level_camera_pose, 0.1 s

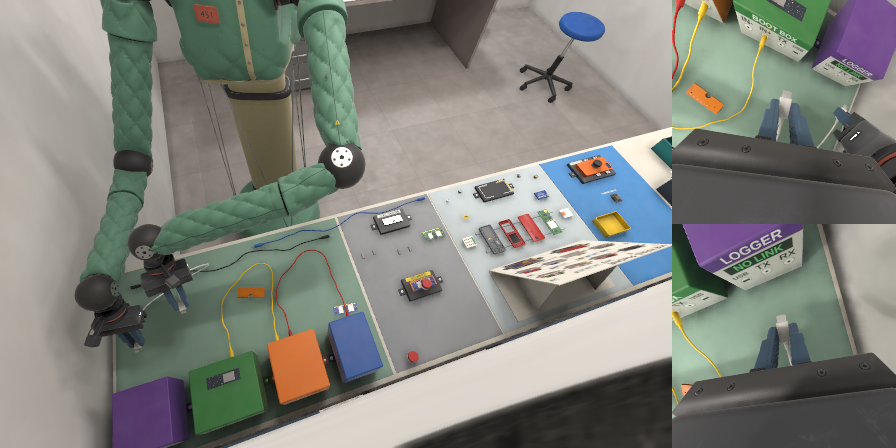R -515 1005 171, 13 91 -39, -98 5 -20, 16. L -383 923 258, 15 88 -46, -87 -10 -47, 16. Base. Camera 1949, 4 87 49, 100 -5 0
R371751293513591461402505480016 L404731314515588454413490453016 B500500500

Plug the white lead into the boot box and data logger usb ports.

R373758289513591462404502473000 L406742307514589457409494458000
